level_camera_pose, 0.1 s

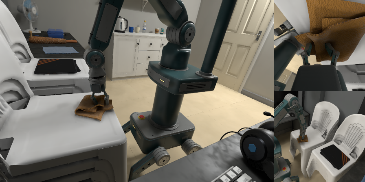R -119 355 570, 13 99 0, -99 13 -2, 43. Base. Camera 1054, 5 44 90, 99 -11 0
R470589393513599500401513498043 B500500500

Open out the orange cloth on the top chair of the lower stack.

R471589389514599502402514488042
